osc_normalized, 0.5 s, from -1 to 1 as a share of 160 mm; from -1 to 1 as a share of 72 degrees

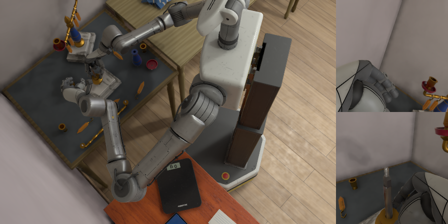R 666 47 134, -16 55 -82, 96 28 -1, 14, tips 15 30 134, 17 71 135, 7 48 67, -11 47 60. L 655 173 329, 27 -76 -59, -94 -34 0, 30, tips 15 -28 134, 25 -73 135, 6 -74 136, -11 -74 131. Base. Camera -29 705 1702, 17 -34 -92, -95 -31 -7

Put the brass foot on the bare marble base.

[-0.002, -0.002, -0.269, 0.000, 0.000, 0.000, 0.99, 0.000, 0.000, 0.000, 0.000, 0.000, 0.000, 0.000, 0.000, 0.000, 0.000, 0.000, 0.000, 0.000, 0.000, 0.000, 0.000, 0.000, 0.000, 0.42, 0.000, 0.000, 0.000, 0.000, 0.000, 0.000, 0.000, 0.000, 0.000, 0.000, 0.000, 0.000, 0.000, 0.000, 0.000]
